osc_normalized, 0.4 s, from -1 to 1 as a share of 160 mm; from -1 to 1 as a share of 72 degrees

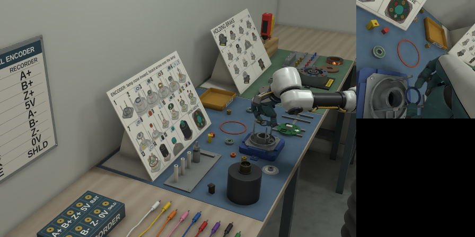R 301 -461 96, -18 -11 -98, 50 -87 1, 17, tips 16 21 107, 18 62 109, 7 44 65, -10 42 58, -21 41 52. Base. Camera 622 848 797, -2 -89 -46, -100 3 0

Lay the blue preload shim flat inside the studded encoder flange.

[-0.003, 0.003, -0.127, 0.000, 0.000, 0.000, 0.96, 0.000, 0.000, 0.000, 0.000, 0.000, 0.000, 0.000, 0.000, 0.000, 0.000, 0.000, 0.000, 0.000, 0.000, 0.000, 0.000, 0.000, 0.000]
